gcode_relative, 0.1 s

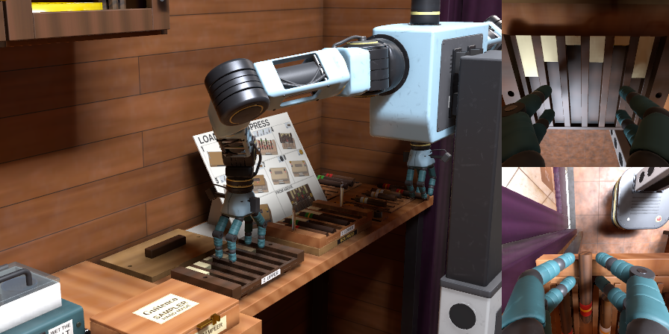R 231 -472 22, -8 1 -100, 1 100 0, 26, tips 19 -21 131, 19 21 131, -19 21 132, -19 -22 131. L 334 283 61, 0 0 -100, -1 -100 0, 86, tips 19 51 131, 19 -51 131, -19 -51 131, -19 52 131. Base. Camera -542 1417 617, 58 -78 -25, -80 -60 -1

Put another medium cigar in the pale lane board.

T1 G91 G1 X1.0 Y-0.7 Z-2.0 A0.4 B-2.2 C0.0 S26.5
